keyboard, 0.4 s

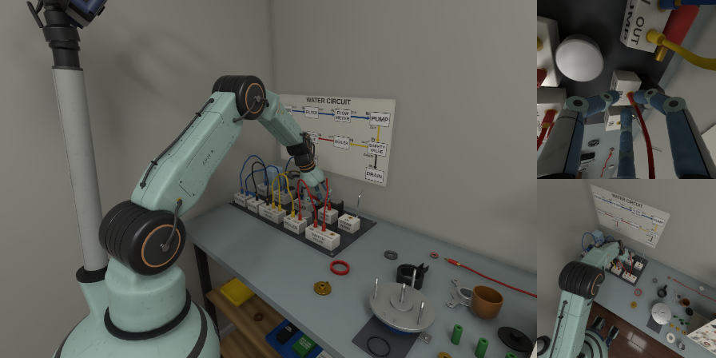R 174 493 981, 33 93 15, 83 -36 42, 24, tips 0 -20 147, 17 10 146, -17 10 147. Base. Camera 590, -2 38 93, 100 5 0

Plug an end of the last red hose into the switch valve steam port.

> a2 r7 s3 i1 e4 j1 x1
